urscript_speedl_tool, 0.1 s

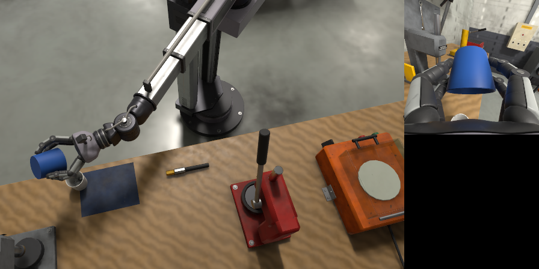R -423 834 298, -87 1 -49, -48 -23 85, 59, tips 19 -38 146, 18 36 147, -18 37 146, -18 -38 146. Camera 1069, 2 90 43, 100 -3 0

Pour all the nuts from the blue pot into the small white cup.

speedl(in_tool([0.004, 0.001, 0.000, 0.00, 0.00, 0.00]), a=5)
rq_move(166)
set_thumb([0.000, 0.000, 0.000])
set_index([0.000, 0.000, 0.000])
set_middle([0.000, 0.000, 0.000])
set_ring([0.000, 0.000, 0.000])
